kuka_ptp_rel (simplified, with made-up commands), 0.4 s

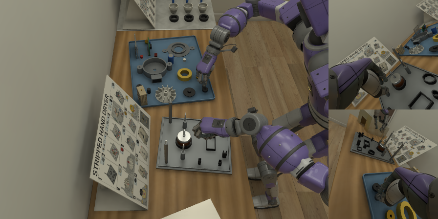R joints 71 67 -58 124 66 -51 3, 433 -170 42, 1 0 -100, 64 77 0, 1, tips 15 37 124, 24 52 125, 6 55 125, -10 40 60. L joints 77 76 -57 134 41 -50 49, 481 202 133, 24 -9 -97, -91 33 -26, 12, tips 15 -33 125, 23 -60 126, 6 -61 125, -10 -40 66. Torso joints 393. Base. Camera 615 801 1027, 1 -63 -78, -100 0 -1

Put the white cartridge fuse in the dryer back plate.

R: PTP_REL {A1 4.64, A2 -3.33, A3 1.92, A4 3.99, A5 -0.68, A6 -8.46, A7 7.28}
R: GRIP(0.1)
R: SET_ring({ring_x 0.0, ring_y 1.1, ring_z -2.5})
L: PTP_REL {A1 -0.02, A2 0.02, A3 -0.02, A4 -0.15, A5 0.09, A6 0.16, A7 -0.11}
L: GRIP(12.5)
